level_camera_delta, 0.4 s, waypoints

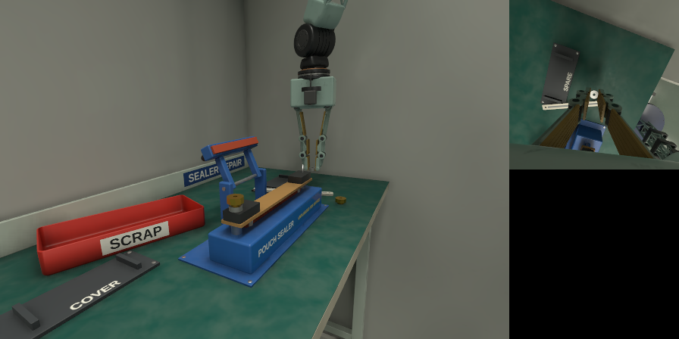R 171 172 810, 0 100 -2, 93 -1 -36, 19. Camera 257, -1 23 97, 100 3 0

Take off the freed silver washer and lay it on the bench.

R501557528503502500481
